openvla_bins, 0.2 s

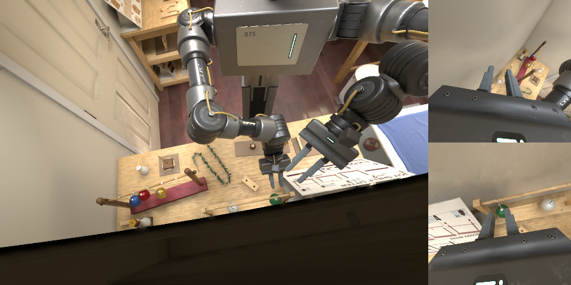R 252 168 813, 21 88 42, -98 21 7, 22. L 195 71 480, -54 73 41, -63 -68 37, 26. Base. Camera 1104, -14 -37 -92

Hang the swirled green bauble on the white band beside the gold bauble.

129 130 129 128 128 128 51 128 128 128 128 128 128 59 128 128 128
